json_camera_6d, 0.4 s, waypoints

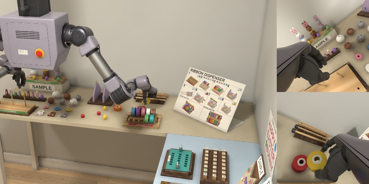R 59 53 2269, -4 84 54, 51 -45 74, 29, tips 13 15 124, 23 76 126, 5 43 65, -12 41 56, -27 39 52. L -759 -43 2279, 0 92 40, -21 39 -90, 20, tips 15 -30 125, 22 -65 126, 5 -64 125, -11 -40 67, -27 -37 59. Base. Camera 1849, 0 -92 -40
{"right": {"position": [0.059, 0.053, 2.269], "rotation": [-0.862, -0.298, 0.410, 0.505, -0.447, 0.738], "gripper": 0.029, "thumb": [0.013, 0.015, 0.124], "index": [0.023, 0.076, 0.126], "middle": [0.005, 0.043, 0.065], "ring": [-0.012, 0.041, 0.056], "little": [-0.027, 0.039, 0.052]}, "left": {"position": [-0.759, -0.043, 2.279], "rotation": [0.977, 0.084, -0.195, -0.213, 0.391, -0.895], "gripper": 0.020, "thumb": [0.015, -0.030, 0.125], "index": [0.022, -0.065, 0.126], "middle": [0.005, -0.064, 0.125], "ring": [-0.011, -0.040, 0.067], "little": [-0.027, -0.037, 0.059]}, "base": [0.000, 0.000, 0.000]}

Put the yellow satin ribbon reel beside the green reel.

{"right": {"position": [0.047, 0.050, 2.203], "rotation": [-0.874, 0.001, 0.486, 0.414, -0.521, 0.747], "gripper": 0.015, "thumb": [0.020, 0.050, 0.115], "index": [0.020, 0.042, 0.114], "middle": [0.005, 0.045, 0.063], "ring": [-0.012, 0.043, 0.056], "little": [-0.027, 0.040, 0.051]}, "left": {"position": [-0.758, -0.043, 2.279], "rotation": [0.977, 0.085, -0.195, -0.212, 0.392, -0.895], "gripper": 0.020, "thumb": [0.015, -0.029, 0.125], "index": [0.022, -0.064, 0.126], "middle": [0.005, -0.064, 0.125], "ring": [-0.011, -0.041, 0.066], "little": [-0.027, -0.037, 0.059]}, "base": [0.000, 0.000, 0.000]}
